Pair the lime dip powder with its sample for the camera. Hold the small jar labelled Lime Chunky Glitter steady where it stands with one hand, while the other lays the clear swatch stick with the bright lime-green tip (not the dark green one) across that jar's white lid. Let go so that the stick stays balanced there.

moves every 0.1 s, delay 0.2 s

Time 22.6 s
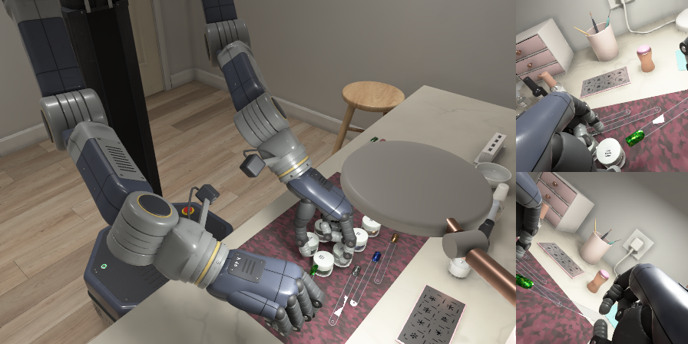C536 R511619331543590491587456475001t517534607i519556607m506545565r490542558l478541552e420582401 L524624363502596474408512537029t515483624i515423625m506457574r490460566l479461560e480570464

L500504502
hold
Rt501505498i500497499
Lt500495500i500503500
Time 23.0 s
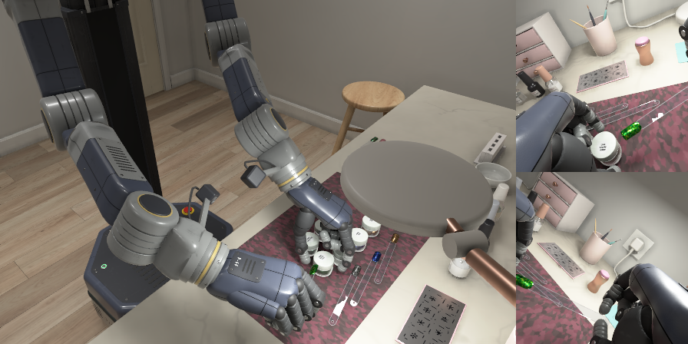C536 R511619331543590491587456475001t517534607i519556607m506545565r490542558l478541552e420582401 L524628364502596473408512537029t515483624i515423625m506457574r490460566l479461560e480570464

Li500504500
Lt500495500
Lt500496500i500504500
Lt500497500
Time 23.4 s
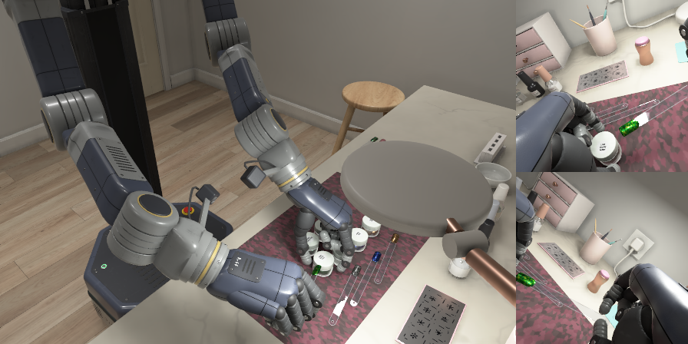C536 R511619331543590491587456475001t517534607i519556608m506545565r490542558l478541552e420582401 L524628363502596473408512537024t515480624i515425625m506457574r490460566l479461560e480570464

Lt500497500i500503500
Lt500497500i500503500
Lt500496500i500503500
Lt500501500i500500501
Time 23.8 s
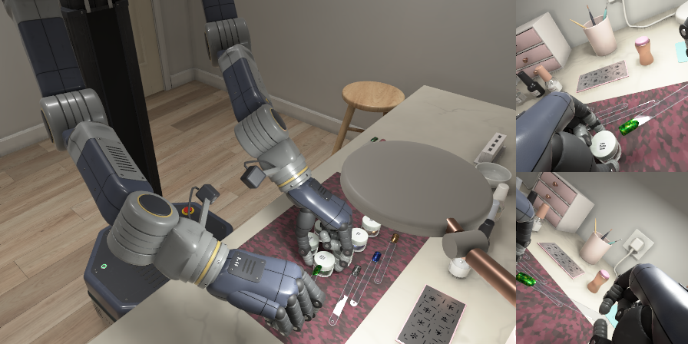C536 R511619331543590491587456475001t517534607i519556608m506545565r490542558l478541552e420582401 L524628364502596473408512537018t515476624i515429625m506457574r490460566l479461560e480570464

Lt500497500i500503500m500500499r500500499
Lt501496499i501505499m500500497r500500497l501500498
Lt501493499i501506499l501500497
Lm500500497r500500497
Lt500494499i500505499m500500497r500500497l500500497
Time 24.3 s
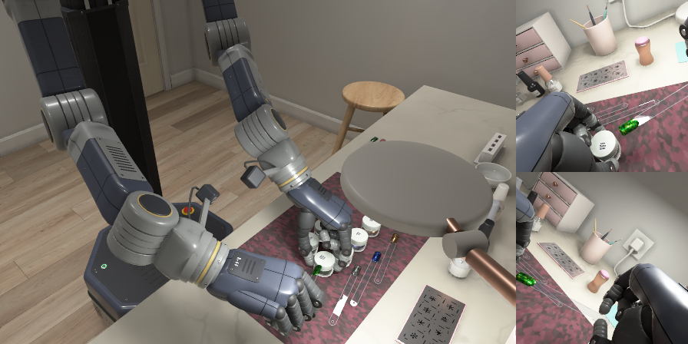C536 R511619331543590491587456475001t517534607i519556608m506545565r490542558l478541552e420582401 L524628364502596473408512537016t515475624i515430625m506457572r490460564l479461558e480570464

Lm500500497
Lm500500497r500499498l500499498
R504497504500498500500 Lr500499498
R508496508500497500500
